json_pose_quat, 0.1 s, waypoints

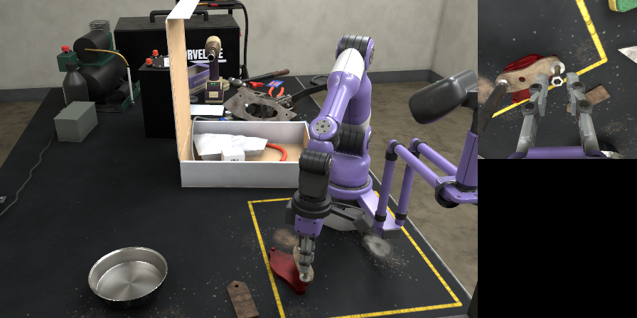R 168 254 88, 0 0 -100, 48 88 0, 21. Camera 385 883 658, -12 -87 -48, -99 14 0
{"arm": {"position": [0.168, 0.254, 0.088], "rotation": [0.001, -0.247, -0.969, 0.001], "gripper": 0.021}}

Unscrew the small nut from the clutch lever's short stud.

{"arm": {"position": [0.168, 0.254, 0.089], "rotation": [0.001, -0.481, -0.876, 0.000]}}
